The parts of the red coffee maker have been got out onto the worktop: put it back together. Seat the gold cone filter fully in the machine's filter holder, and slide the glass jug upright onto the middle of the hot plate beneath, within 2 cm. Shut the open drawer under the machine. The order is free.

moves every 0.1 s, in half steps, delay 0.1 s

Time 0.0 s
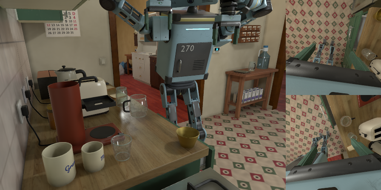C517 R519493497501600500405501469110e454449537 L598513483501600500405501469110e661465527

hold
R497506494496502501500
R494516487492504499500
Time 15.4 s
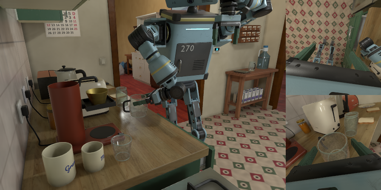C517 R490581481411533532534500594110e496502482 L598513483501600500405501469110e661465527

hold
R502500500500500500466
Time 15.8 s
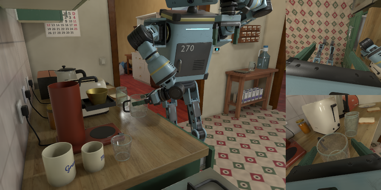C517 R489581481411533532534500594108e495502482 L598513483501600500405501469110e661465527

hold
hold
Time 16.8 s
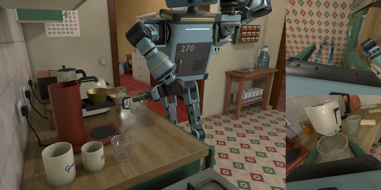C517 R489575478410533529530500595089e493498482 L598513483501600500405501469110e661465527

R484486432500470502500
R484494430500466500500
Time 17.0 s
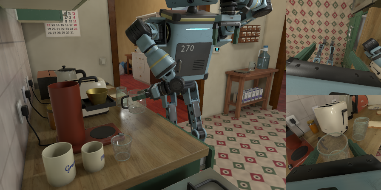C517 R488573474408533522523500597089e493495482 L598513483501600500405501469110e661465527

R484496432500466500500
R483498436500466502500
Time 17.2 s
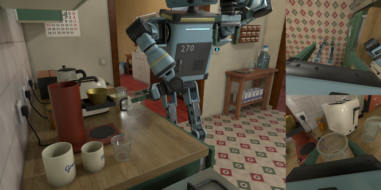C517 R485572464406534507508500600089e494494482 L598513483501600500405501469110e661465527

R481498438500466502500
R479498440500468500500
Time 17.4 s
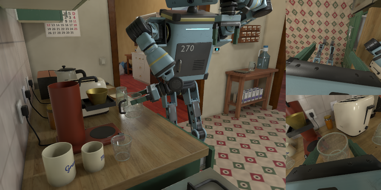C517 R484572458406533498498500600089e494493482 L598513483501600500405501469110e661465527

R479498440500468500500
R480498444500468502500
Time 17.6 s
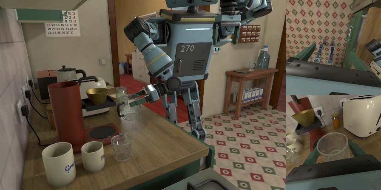C517 R481572450407533484483500598089e492493483 L598513483501600500405501469110e661465527

R483500450500468502500
R486500460500476500500
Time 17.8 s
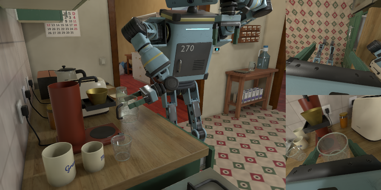C517 R479572445409533475474500596089e489493484 L598513483501600500405501469110e661465527

R490498473500484500500
R496498486
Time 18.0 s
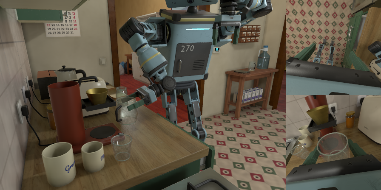C517 R478572441412533466464500593089e486494485 L598513483501600500405501469110e661465527

hold
hold
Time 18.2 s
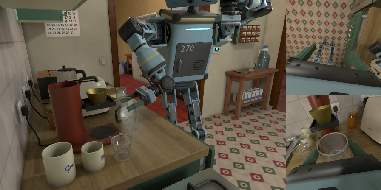C517 R477572439413533463461500592089e485494486 L598513483501600500405501469110e661465527

R491500493e483512507
R478500485e470520515
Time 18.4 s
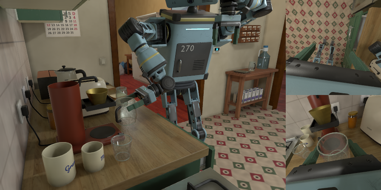C517 R477572439413533463461500592089e485494486 L598513483501600500405501469110e661465527

R462500477e464522517
R457498472e464522519
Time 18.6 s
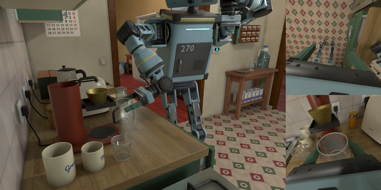C517 R475573437413533463461500592089e481496487 L598513483501600500405501469110e661465527

R455502470e466528519
R455498468e470522518
